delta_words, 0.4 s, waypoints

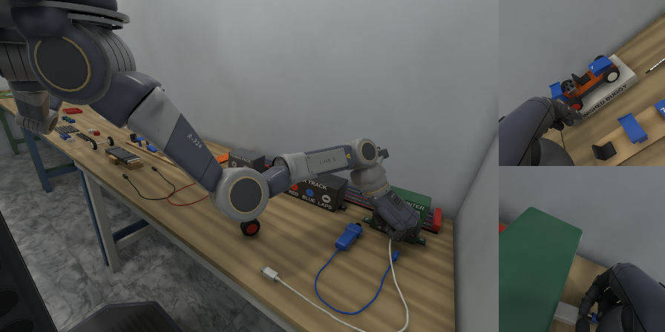R 375 382 459, 15 98 16, 70 1 -71, 0, tips 15 37 106, 19 53 108, 6 45 63, -10 43 56, -22 42 51. L -602 217 1101, 0 100 0, -62 0 -78, 96, tips 15 12 123, 21 -106 124, 4 -106 125, -13 -107 122, -28 -104 102. Base. Camera 414, 2 41 91, 100 -4 0

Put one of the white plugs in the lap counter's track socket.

R right 4 up 2 away 9 cw 3t504512494i502490494m500500501r500500500l500500500 L right 0 B500500500
